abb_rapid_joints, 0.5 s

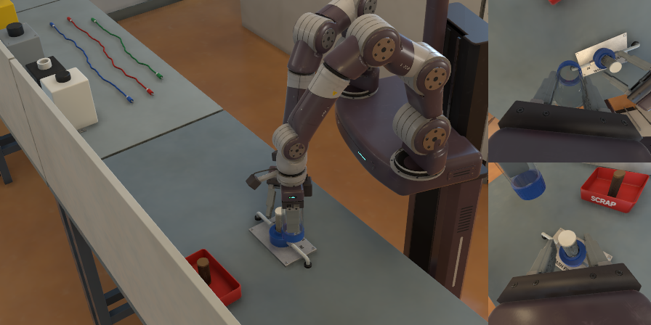R joints -29 5 81 83 145 45 8, 382 96 907, 42 70 -58, 86 -51 0, 54. L joints 5 5 35 104 0 36 160, 392 218 1000, 1 0 -100, -26 -97 0, 50. Torso joints 740. Base. Camera 759 1354 2082, -18 -78 -60, -96 27 -7
T_ROB_R: MoveAbsJ [-29.2,5.3,80.8,82.9,145.0,45.2,7.6], vmax, fine, tool0;
T_ROB_R: g_MoveTo 54.1;
T_ROB_L: MoveAbsJ [4.8,4.6,35.3,103.6,0.1,36.1,159.9], vmax, fine, tool0;
T_ROB_L: g_MoveTo 49.9;
Set_torso [739.8];
Set_base [0.0,0.0,0.0];

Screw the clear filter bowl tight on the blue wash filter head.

T_ROB_R: MoveAbsJ [-8.5,-5.4,73.0,99.8,119.4,42.8,14.5], vmax, fine, tool0;
T_ROB_L: MoveAbsJ [-13.0,5.5,35.5,103.3,0.0,35.2,167.1], vmax, fine, tool0;
T_ROB_L: g_MoveTo 40.1;
Set_torso [740.7];
Set_base [-0.2,-0.1,0.0];
